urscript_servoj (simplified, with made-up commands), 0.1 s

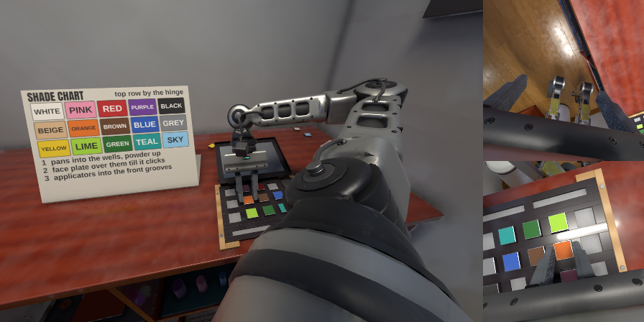R joints 52 104 -59 124 -60 90 -110, 221 -353 24, -30 36 -88, 77 64 0, 28. L joints 139 27 -115 81 -49 97 -133, 442 147 253, 0 0 -100, 0 -100 0, 110. Torso joints 220. Base. Head -60 34. Camera 84 -77 351, 41 -72 -57, -87 -50 0
right: servoj([0.9076, 1.8144, -1.0243, 2.1630, -1.0442, 1.5663, -1.9237])
right: rq_move(190)
left: servoj([2.4173, 0.4796, -2.0116, 1.4192, -0.8526, 1.7004, -2.3232])
left: rq_move(0)
set_torso([0.220])
set_base([0.000, 0.000, 0.0000])
set_head([-1.0520, 0.6012])

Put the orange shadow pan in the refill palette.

right: servoj([0.9063, 1.8140, -1.0262, 2.1627, -1.0457, 1.5642, -1.9243])
right: rq_move(158)
set_base([0.000, 0.000, 0.0002])
set_head([-1.0495, 0.6001])
